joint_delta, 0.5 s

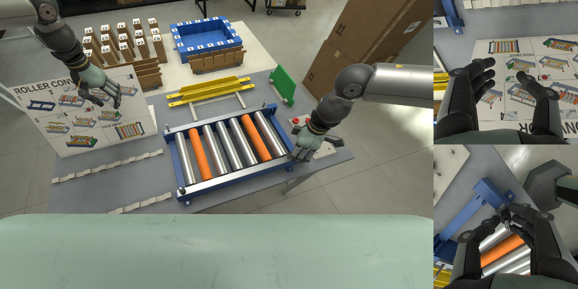R joints 104 59 -121 120 -71 0 -12, 413 -299 107, -6 2 -100, -94 33 7, 20, tips 0 -19 145, 23 13 146, 0 19 147, -23 14 146. L joints 121 48 -133 87 -72 21 45, 568 401 214, 0 0 -100, -18 98 0, 38, tips 0 29 145, 23 -27 147, 0 -27 147, -23 -27 146. Torso joints 749. Base. Head 0 60. Camera 122 0 678, 50 0 -87, 0 -100 0

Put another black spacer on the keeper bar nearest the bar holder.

R565533506476459554566512t500493500i500510501m500505500r500509501 L500499500500500500500501t500500500i500500500m500500500r500500500 B500500500
